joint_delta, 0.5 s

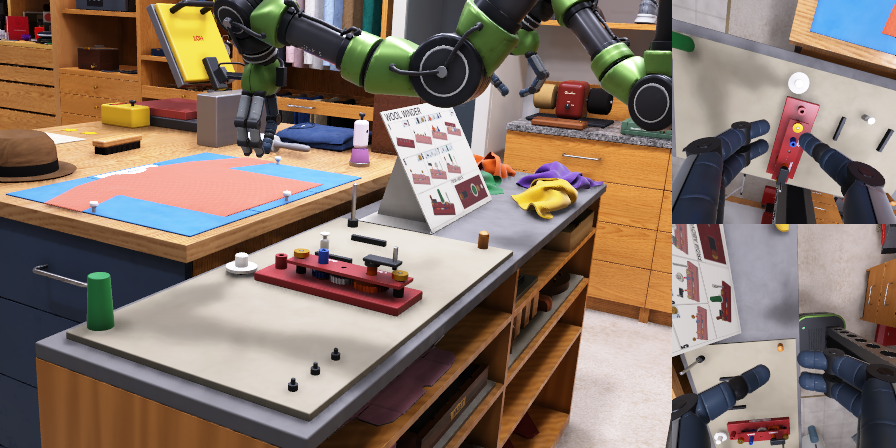R joints 25 -11 143 16 -98 160, 364 -317 325, -5 0 -100, -100 -4 5, 25, tips 0 -22 129, 12 21 131, -12 21 131. L joints 7 28 81 38 -104 103, 630 236 256, -2 5 -100, 16 -99 -5, 30, tips 0 24 146, 12 -23 147, -12 -23 147. Torso joints 823. Base. Camera -112 1291 480, 47 -84 -27, -87 -50 5

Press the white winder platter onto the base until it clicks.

R485498505489501509501t500500500i500500500m500499500 L507501495503499493500t500500500i500500500m500500500 B498469500
